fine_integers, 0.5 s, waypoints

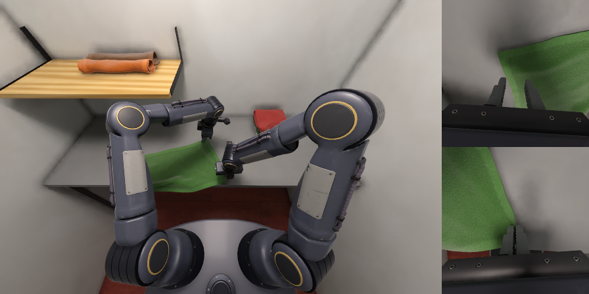R 379 -26 831, 21 8 -98, 12 -99 -5, 3. L 566 92 883, 11 28 -95, -99 -6 -13, 33. Base. Head 0 52. Camera 48 0 1468, 61 0 -79, 0 -100 0
37947,-2607,83124,-30550,-1698,-3279,262,56632,9241,88308,-20948,19339,1582,3304,0,0,0,-5,9082

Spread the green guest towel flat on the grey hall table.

37963,-2629,83111,-30551,-1722,-3271,0,57375,8656,87984,-20625,19682,1874,3304,-2,10,0,23,9064
